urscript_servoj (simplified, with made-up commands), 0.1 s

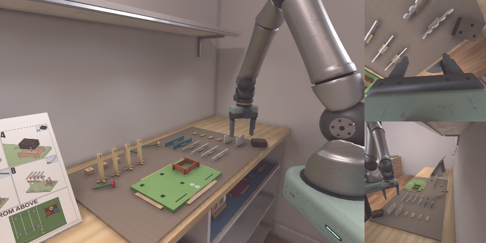R joints 55 23 -26 124 17 37 -8, 126 -401 896, 0 0 -100, -100 -8 0, 82. Torso joints 502. Base. Camera 521 447 1202, -15 -95 -27, -99 15 0
servoj([0.9651, 0.4066, -0.4569, 2.1574, 0.2982, 0.6410, -0.1386])
rq_move(66)
set_torso([0.502])
set_base([0.000, 0.000, 0.0000])

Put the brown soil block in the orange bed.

servoj([1.0688, 0.4477, -0.4915, 2.1069, 0.3394, 0.6659, -0.1567])
